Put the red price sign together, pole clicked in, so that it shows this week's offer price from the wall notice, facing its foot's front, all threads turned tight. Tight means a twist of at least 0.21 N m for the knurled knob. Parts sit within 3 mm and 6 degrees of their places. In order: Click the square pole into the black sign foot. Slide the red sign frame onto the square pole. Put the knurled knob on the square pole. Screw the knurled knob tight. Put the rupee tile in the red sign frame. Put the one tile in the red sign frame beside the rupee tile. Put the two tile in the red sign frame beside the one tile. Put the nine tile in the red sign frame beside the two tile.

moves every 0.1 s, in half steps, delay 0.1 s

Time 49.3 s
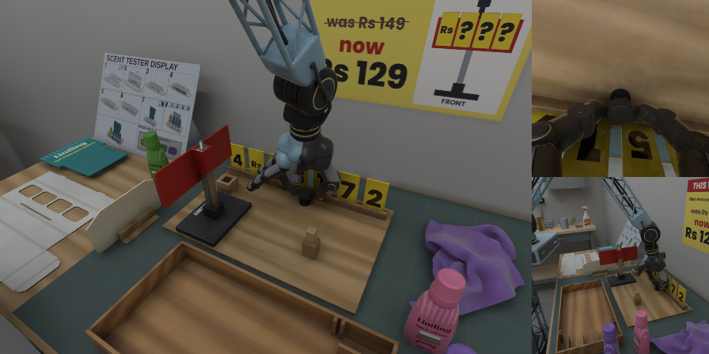C534 R520610398505598521406498535035t500470676i530624657m500528678r470619662e468453328

Rt500505500m500496500
Rt500505500m500496500
Rt500503499m500496499
Rt500509497i500495504m500485495r500502498
Rt500516494i500493506m500475490r500498501
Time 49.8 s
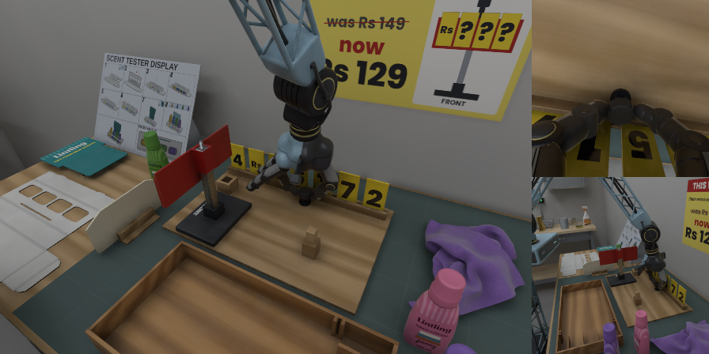C534 R520610398505598521406498535028t500474676i530624657m500525678r470620662e468453328

Rt500518493i500492506m500472488r500495504
R500496500t500519493i500492506m500472489r500494504
R500482500i500492506r500496503
R500464500i500492505r500498501
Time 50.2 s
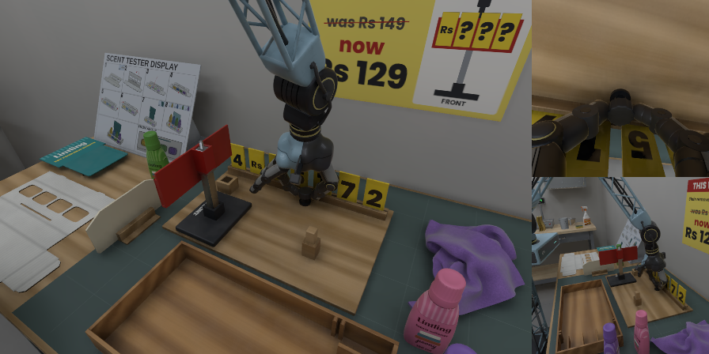C534 R520610398505598521406498535025t500475675i530616664m500523677r470611668e468453328

R497444500500498500500i500492505
R496428498500494500500i500492505r500501499
R493412498500492500500i500492505r500502498e461452473
R487402498498492501500i500492505e454448471
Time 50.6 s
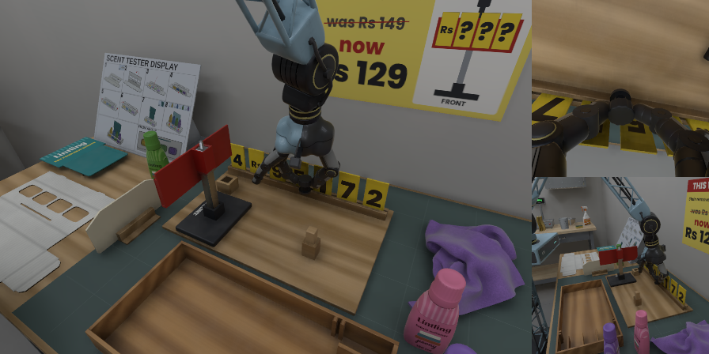C534 R519599398505598521406498533025t500476675i530606670m500524677r470604673e463447325

R479398497500492503500i500492504e450448469
R472400495501490502500
R462406490500490500500
R451412489498490501500i500498501
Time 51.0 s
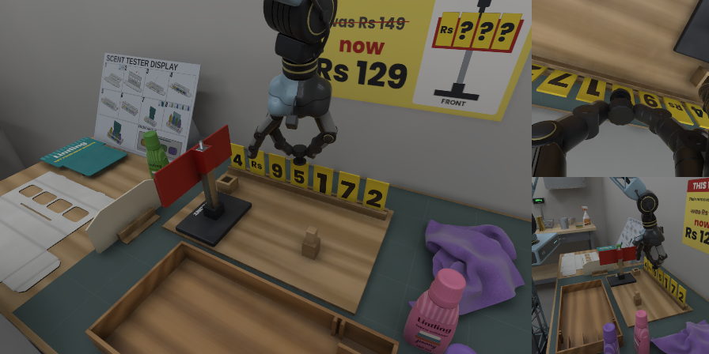C534 R515578397504598522404498527025t500476675i530597675m500524677r470602674e452435318

R438420490500490503500
R427430486500492503500
R416446482498492501500
R411460482498490501500
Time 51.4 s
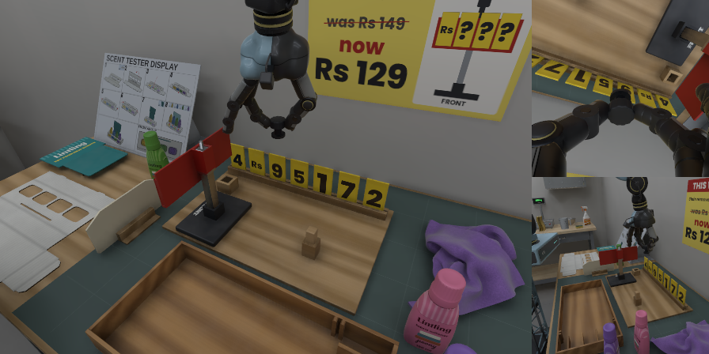C534 R502561394502598522402498521025t500476675i530595676m500524677r470602674e437424312

R405476482501490502500
R404488480501492502500
R409500480500492503500
R422506486498492501500
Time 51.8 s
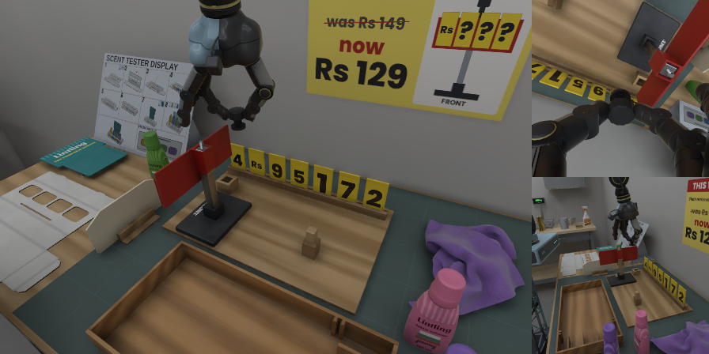C534 R482555390502598522401498514025t500476675i530595676m500524677r470602674e421416308

R443510489498494501500
R457510490500496503500
R471508494
R480506496
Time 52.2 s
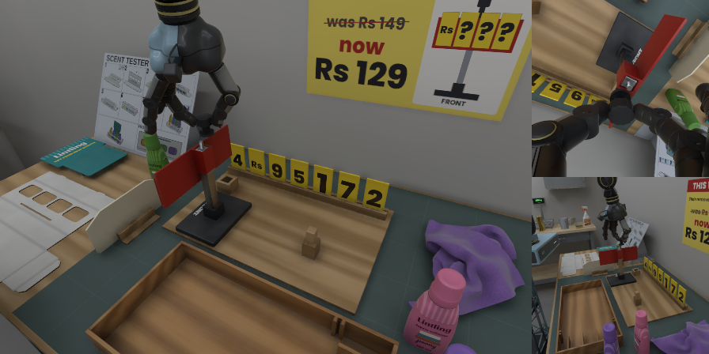C534 R469557388500598521401498510025t500476675i530595676m500524677r470602674e412413308

R487504498498498501500
hold
hold
hold
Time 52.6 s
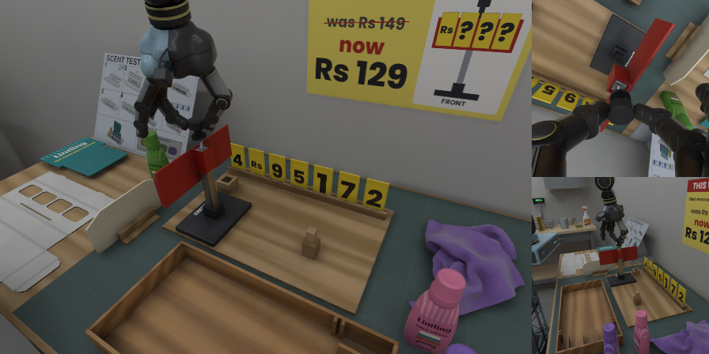C534 R466558387499598521400497509025t500476675i530595676m500524677r470602674e411412308

R500500500
R502504499
R503508497502500499500
R503510497
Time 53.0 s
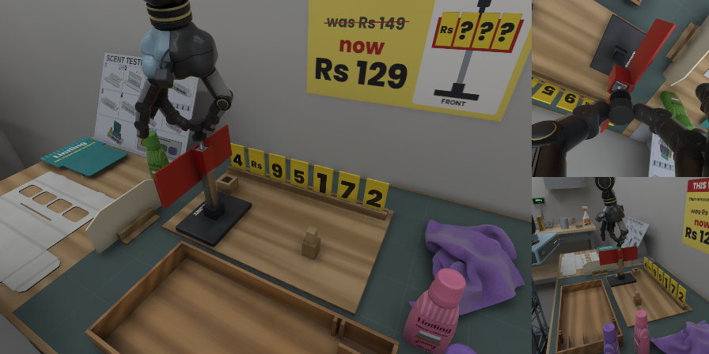C534 R466558387499598521400497509025t500476675i530595676m500524677r470602674e411412308

R502510499
R500512500
R500510500
R500508500
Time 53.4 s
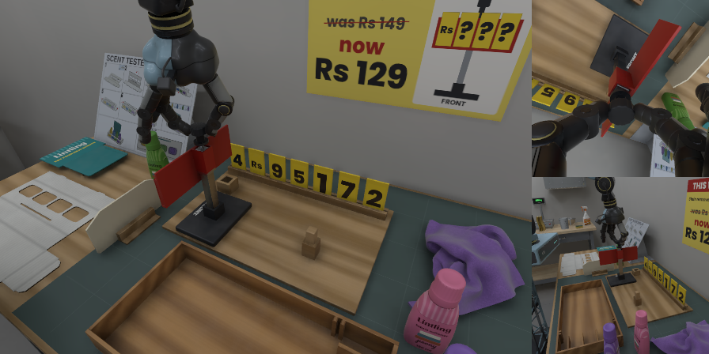C534 R467561387500598522400498509025t500476675i530595676m500524677r470602674e413413308

R500506500
R500506500
R500506500
R500506500
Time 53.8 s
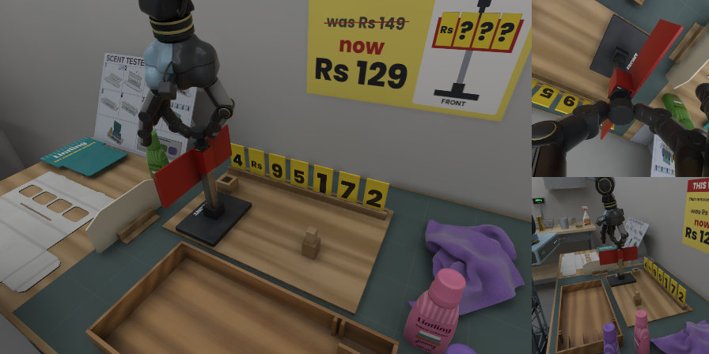C534 R467562387500598522400498509025t500476675i530595676m500524677r470602674e415414308

R500500500
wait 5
Rt500514495m500478492r500505497
Rt500505499m500492498r500502499
Rt500499500m500500501r500501500
Rm500501500r500499500
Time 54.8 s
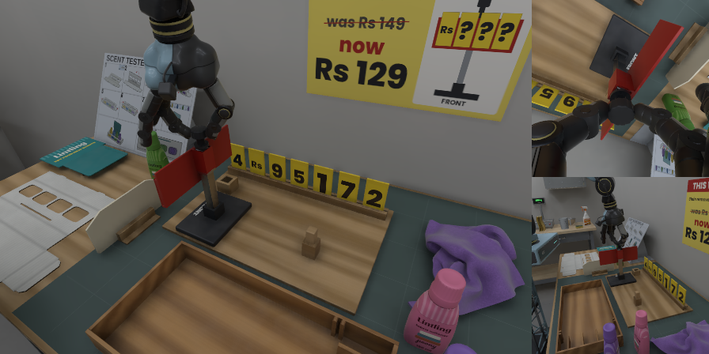C534 R467562387500598522400498509025t500475676i530595676m500524678r470603674e415414308

Rt500499500
Rm500500499r500498502
Rt500496500i500505497m500503500r500501500
Rt500492500i500513493m500506500r500508495
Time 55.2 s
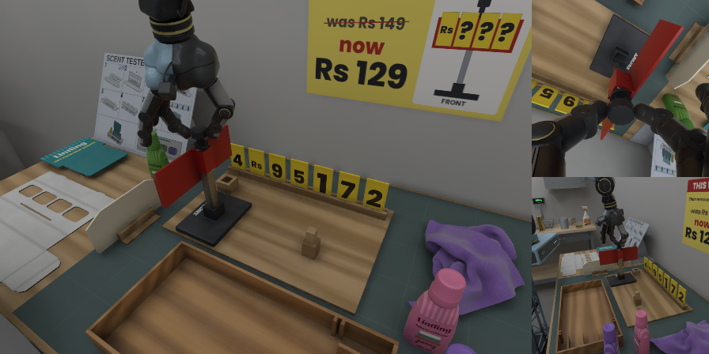C534 R467562387500598522400498509029t500474676i530595676m500526678r470601674e415414308

Ri500519489m500506500r500514490
Rt500496500i500520488m500503500r500514490
R500500500498500501500i500514490r500512491
R501500502489500502500i500510492r500515488
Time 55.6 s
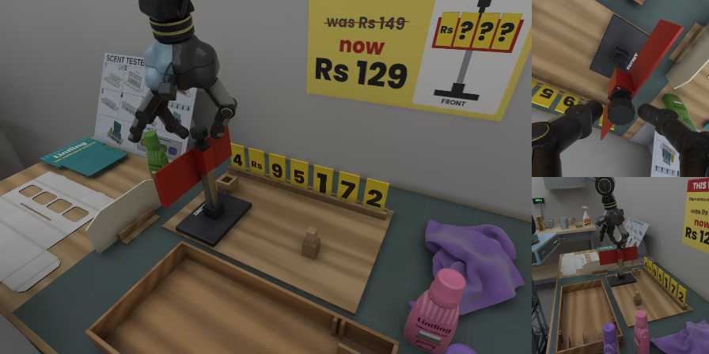C534 R467562387500598521400498509041t500467676i530616664m500531678r470612667e415414308

R501498504479500503500i500506495
R501498507471498504500i500504496
R501498504471496504500i500502498
R503500503482482500500r500501499
